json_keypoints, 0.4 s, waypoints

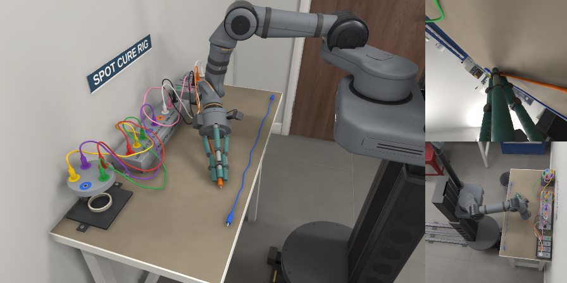R 430 223 21, -36 82 -44, 18 -40 -90, 20. Base. Camera 234 837 632, 26 -75 -61, -95 -32 -1
{"arm": {"points": [473.2, 124.1, 73.9, 426.6, 230.7, 38.4, 433.9, 214.7, 2.9]}, "base": [0.0, 0.0, 0.000]}

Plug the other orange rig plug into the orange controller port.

{"arm": {"points": [473.8, 124.5, 69.8, 428.1, 229.5, 30.4, 434.3, 216.2, 1.1]}, "base": [0.2, 0.0, 0.000]}
